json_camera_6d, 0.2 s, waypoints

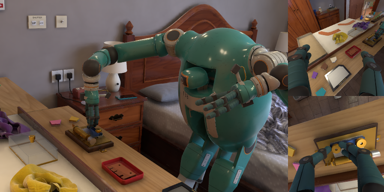R -222 111 1449, -6 95 30, 44 29 -85, 22, tips 0 -21 146, 12 15 146, -12 22 147. L 173 30 990, -93 36 3, -2 -15 99, 126, tips 0 75 145, 12 -74 147, -12 -74 147. Base. Camera 630, 7 -95 -31
{"right": {"position": [-0.222, 0.111, 1.449], "rotation": [0.895, -0.082, 0.438, 0.442, 0.294, -0.848], "gripper": 0.022, "thumb": [0.000, -0.021, 0.146], "index": [0.012, 0.015, 0.146], "middle": [-0.012, 0.022, 0.147]}, "left": {"position": [0.173, 0.030, 0.990], "rotation": [-0.357, -0.923, -0.143, -0.020, -0.145, 0.989], "gripper": 0.126, "thumb": [0.000, 0.075, 0.145], "index": [0.012, -0.074, 0.147], "middle": [-0.012, -0.074, 0.147]}, "base": [0.000, 0.000, 0.000]}

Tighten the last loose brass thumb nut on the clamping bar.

{"right": {"position": [-0.224, 0.112, 1.450], "rotation": [0.894, -0.081, 0.440, 0.444, 0.295, -0.846], "gripper": 0.036, "thumb": [0.000, -0.028, 0.146], "index": [0.012, 0.028, 0.146], "middle": [-0.012, 0.025, 0.147]}, "left": {"position": [0.173, 0.030, 0.990], "rotation": [-0.357, -0.923, -0.143, -0.020, -0.145, 0.989], "gripper": 0.126, "thumb": [0.000, 0.075, 0.145], "index": [0.012, -0.074, 0.147], "middle": [-0.012, -0.074, 0.147]}, "base": [0.000, 0.000, 0.000]}
